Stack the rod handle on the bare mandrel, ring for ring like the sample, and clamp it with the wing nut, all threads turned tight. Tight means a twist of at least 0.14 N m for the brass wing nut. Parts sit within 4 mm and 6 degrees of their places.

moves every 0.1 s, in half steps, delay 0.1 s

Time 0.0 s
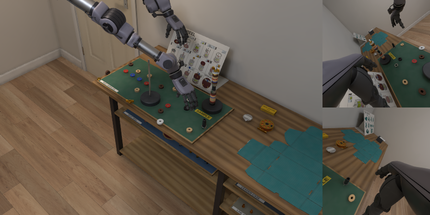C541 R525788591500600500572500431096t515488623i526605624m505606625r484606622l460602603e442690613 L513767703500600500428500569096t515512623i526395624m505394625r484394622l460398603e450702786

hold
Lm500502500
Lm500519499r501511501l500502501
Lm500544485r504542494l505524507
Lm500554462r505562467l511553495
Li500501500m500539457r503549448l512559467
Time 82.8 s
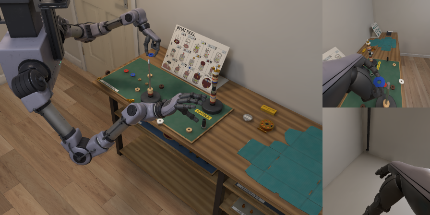C541 R530722498592518465517402492096t515488623i526605624m505606625r484606622l460602603e412779499 L481767665486587453402495521014t515474624i522435625m505455563r488457555l472459551e388754702

L491504480501500504500
L490504478501500504500
L491504480502500503500
L493504483502500503500
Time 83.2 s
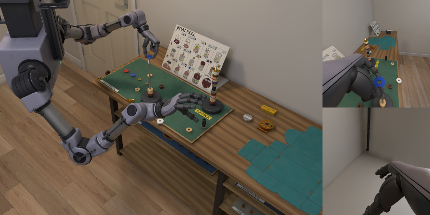C541 R530722498592518465517402492096t515488623i526605624m505606625r484606622l460602603e412779499 L479768661484587454402493521014t515474624i522435625m505455563r488457555l472459551e388756700

L498504490
L499506498
L500506500
L500506500
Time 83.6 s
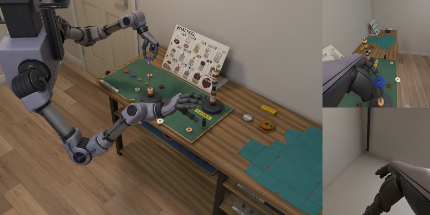C541 R530722498592518465517402492096t515488623i526605624m505606625r484606622l460602603e412779499 L478769659483587454403491521014t515474624i522435625m505455563r488457555l472459551e388758698

L500508500
L500510500
L500512500
L500514500
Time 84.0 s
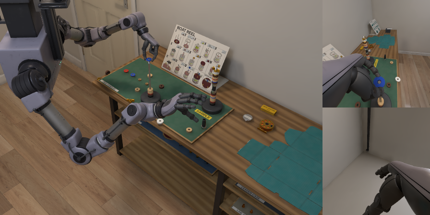C541 R530722498592518465517402492096t515488623i526605624m505606625r484606622l460602603e412779499 L478771659483587454403491521014t515474624i522435625m505455563r488457555l472459551e388759698

L500518500
L500522500t502485496
L500530500
L500542500
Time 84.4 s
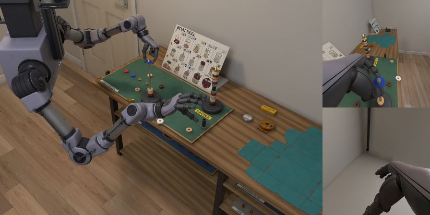C541 R530722498592518465517402492096t515488623i526605624m505606625r484606622l460602603e412779499 L478774659483587454403491521014t515474624i522435625m505455563r488457555l472459551e387761697

L500554500
L500562500
L500572500
L500578500
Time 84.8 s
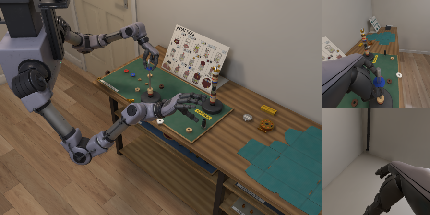C541 R530722498592518465517402492096t515488623i526605624m505606625r484606622l460602603e412779499 L478787659482587454403491521014t515474624i522435625m505455563r488457555l472459551e385766692

L500582500
L500580500
L500578500
L500574500
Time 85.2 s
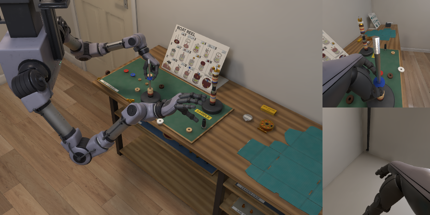C541 R530722498592518465517402492096t515488623i526605624m505606625r484606622l460602603e412779499 L478805659482587454403491521014t515474624i522435625m505455563r488457555l472459551e383774685

L500562500
L500550500
L500538500
L500526500
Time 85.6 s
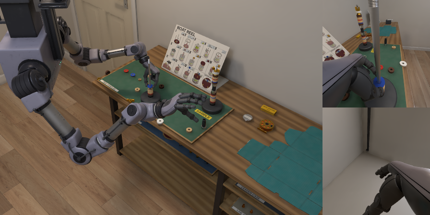C541 R530722498592518465517402492096t515488623i526605624m505606625r484606622l460602603e412779499 L478817659482587454403491521014t515474624i522435625m505455563r488457555l472459551e382779679

L500516500
L500510500
L501506502
L500504500
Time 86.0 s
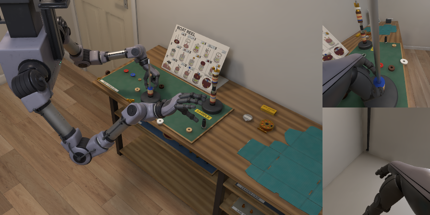C541 R530722498592518465517402492096t515488623i526605624m505606625r484606622l460602603e412779499 L478821659482587454403491521014t515474624i522435625m505455563r488457555l472459551e382780677

L500502500
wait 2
Lt501493498i499507498
Lt499500500i500501500
Lt500501500i500499500
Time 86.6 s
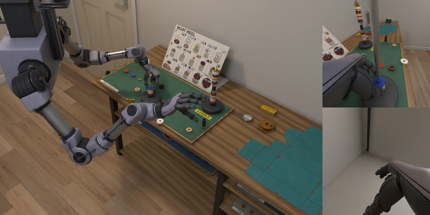C541 R530722498592518465517402492096t515488623i526605624m505606625r484606622l460602603e412779499 L478821659483587454403491521014t515474624i522435625m505455563r488457555l472459551e382780677

hold
Lt501500500i500499500
Lt500501500i500499500
Lt500504500i500495500
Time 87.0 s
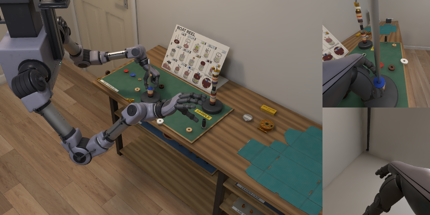C541 R530722498592518465517402492096t515488623i526605624m505606625r484606622l460602603e412779499 L478821659483587454403491521017t515476624i522433625m505455563r488457555l472459551e382780677

Lt500504500
Li500497500m500501503r500501503l500501502
Lt500501500m500502507r500503506l501502505
L503500505t500502500i500497500m500502507r500502507l501503505
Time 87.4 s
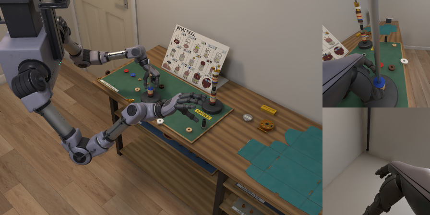C541 R530722498592518465517402492096t515488623i526605624m505606625r484606622l460602603e412779499 L478821659483587454403491521022t515479624i523429625m505455563r488457555l472459551e382780677

L508498514t500504500i500495500m500500507r500501506l500502505
L512492531m500500505r500500504l500501504
L519486548r500500503l500500503
L524478549
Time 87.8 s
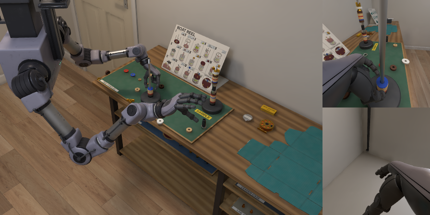C541 R530722498592518465517402492096t515488623i526605624m505606625r484606622l460602603e412779499 L479821661482587454403491521026t515482624i523425626m505457572r489460563l473463557e384778678

L531466534500502500500
L535456505500506500500
L542444476501508502500
L545440449501510502500
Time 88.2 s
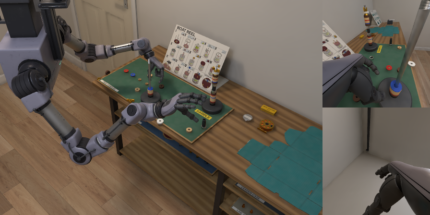C541 R530722499592518465517402492096t515488623i526605624m505606625r484606622l460602603e412779499 L484815670482587454403491522028t515483624i523424626m505457574r489460566l473463559e392774681

L546440429501510502500
L544448416500510500500
L539456409500508500500
L537462403500508497500
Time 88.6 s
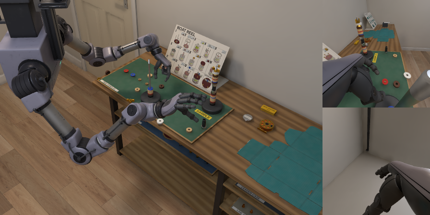C541 R530722498592518465516402492096t515488623i526605624m505606625r484606622l460602603e412779500 L495801656478587456405490530028t515483624i523424626m505457574r489460566l473463559e405775670

L536470402499508496500
L536476404498506497500
L534482408498506497500
L530488421499506498500
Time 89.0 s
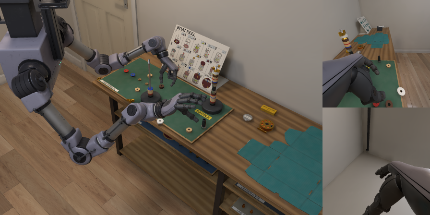C541 R530722498592518465516402492096t515488623i526605624m505606625r484606622l460602603e412779500 L503794635477587457407493535028t515483624i523424626m505457574r489460566l473463559e416776652

L525494434497504500500
L517494451
L510496469499502498500
L506498484
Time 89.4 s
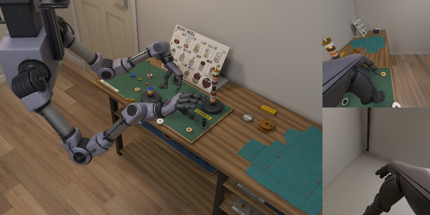C541 R530722498592518465516402492096t515488623i526605624m505606625r484606622l460602603e412779500 L508792620476587456408494538028t515483624i523424626m505457574r489460566l473463559e421775639

hold
hold
hold
hold
hold
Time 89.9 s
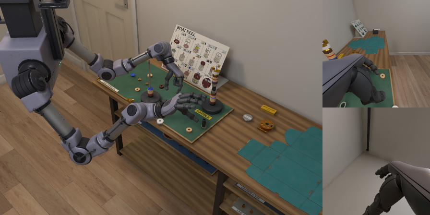C541 R530722498592518465517402492096t515488623i526605624m505606625r484606622l460602603e412779499 L509792618477587457408495538028t515483624i523424626m505457574r489460566l473463559e422774638

B502496503
B505487509
B509477517
B513467523
B517459529
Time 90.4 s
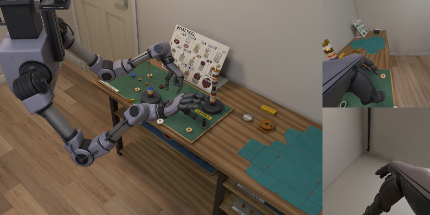C541 R534722498593519468517402492096t515488623i526605624m505606625r484606622l460602603e416779496 L509792617478587456407495536028t515483624i523424626m505457574r489460566l473463559e422774635

B519452534
B522446538
B524441542
B525439544
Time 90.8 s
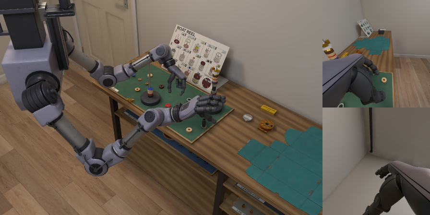C541 R549722496595519477517402494096t515488623i526605624m505606625r484606622l460602603e432779483 L513792612482587454404495527028t515483624i523424626m505457574r489460566l473463559e425774621

B526438545
B526438545
B527437545
L502500499 B525440543
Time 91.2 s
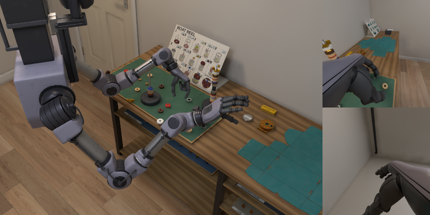C541 R571722496598518490518402496096t515488623i526605624m505606625r484606622l460602603e456779467 L519792606489587452401495513028t515483624i523424626m505457574r489460566l473463559e431774603

B523445540
B521450536
B518455532
B514464525
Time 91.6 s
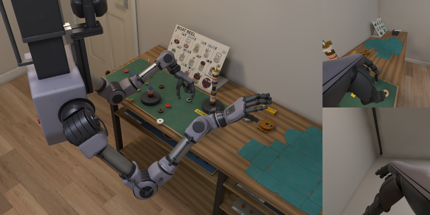C541 R590722499598518502519402498096t515488623i526605624m505606625r484606622l460602603e480779456 L525792602495587451400495501028t515483624i523424626m505457574r489460566l473463559e438774588

B511472520
B507482513
B503491507
hold
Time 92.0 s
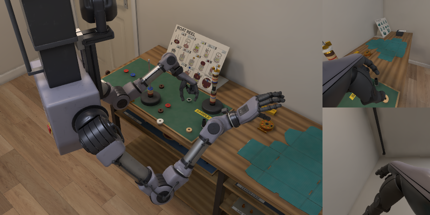C541 R600722500598518508518402500096t515488623i526605624m505606625r484606622l460602603e493779451 L529792599498587451400495495028t515483624i523424626m505457574r489460566l473463559e442774580

hold
hold
hold
hold
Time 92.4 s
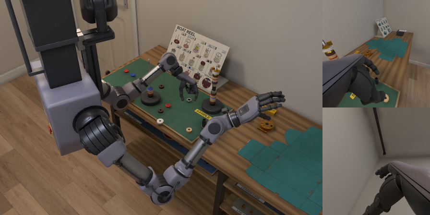C541 R600722501598518508519402500096t515488623i526605624m505606625r484606622l460602603e493779451 L529792599498587451400495495028t515483624i523424626m505457574r489460566l473463559e442774580

hold
L500510500
L500522500
L500542500
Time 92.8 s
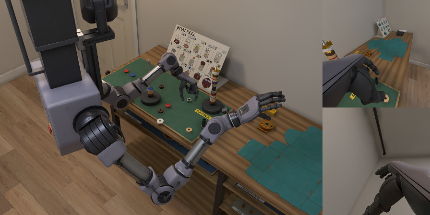C541 R600722501598518508519402500096t515488623i526605624m505606625r484606622l460602603e493779451 L529793599498587451400495495028t515483624i523424626m505457574r489460566l473463559e442774580

L501562502498502501500
L502582499
L502592499
L499594498
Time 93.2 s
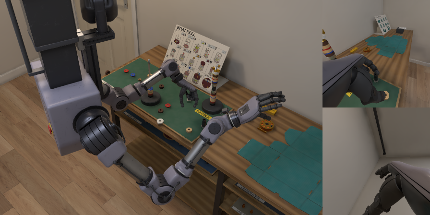C541 R600722501598518508519402500096t515488623i526605624m505606625r484606622l460602603e493779451 L529803599497587450400494496028t515483624i523424626m505457574r489460566l473463559e441775579

L497590500
L498572501
L500558500503498498500
L500536500
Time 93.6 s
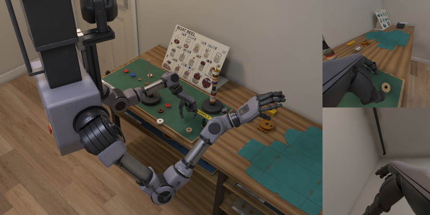C541 R600722501598518508519402500096t515488623i526605624m505606625r484606622l460602603e493779451 L529824599496586450400494496028t515483624i523424626m505457574r489460566l473463559e440776578

L499522498
L500508500
L501502502
hold
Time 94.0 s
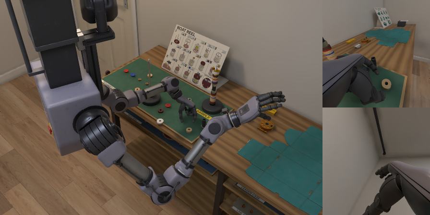C541 R600722501598518508519402500096t515488623i526605624m505606625r484606622l460602603e493779451 L529830599498587451400495495028t515483624i523424626m505457574r489460566l473463559e440776577

hold
L501502492
L505506482
L509518472
L512530468
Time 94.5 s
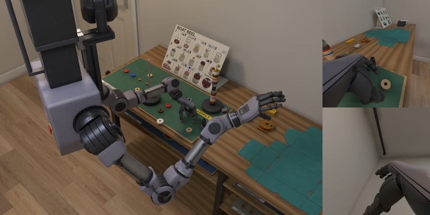C541 R600722501598518508519402500096t515488623i526605624m505606625r484606622l460602603e493779451 L530830597498587451400495495028t515483624i523424626m505457574r489460566l473463559e440777576

L507536475
L503534491t500497500i500501500
L500524497i500502500
L500514500t500492499i499507499m500500499r500500499l500500499
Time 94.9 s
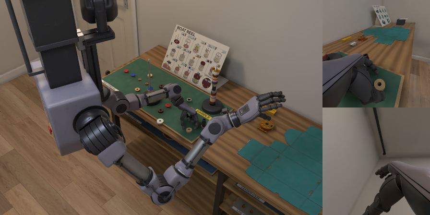C541 R600722501598518508519402500096t515488623i526605624m505606625r484606622l460602603e493779451 L531837592498587451400494495027t515483624i523424626m505457574r489460566l473463559e442776574

L500506500t500499500i500502500m500500501r500500501l500500501
Lt500501500m500500501
Ll500500501
L500500500t500499500i500501500
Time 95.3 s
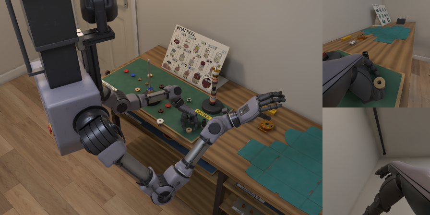C541 R600722501598518508519402500096t515488623i526605624m505606625r484606622l460602603e493779451 L531839592498587451400495495021t515478624i523428625m505457574r489460566l473463559e443776574

Lt500495500i499505500
hold
Lt500496500i500504500
Lt500496500i500505500
hold
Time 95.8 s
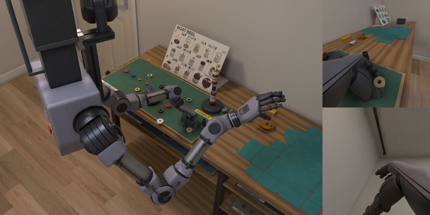C541 R600722501598518508519402500096t515488623i526605624m505606625r484606622l460602603e493779451 L531839593498587451400495495015t515475624i522432626m505457574r489460567l473463560e443776574

Lt500499500i500502500
Lt501493498i500506498m500500498r500500498l500500498
Lt501488497i499511496m500500497r500500497l500500497
Lt501486496i499513496m500500497r500500497
Li499513496m500500497r500500497l500500497
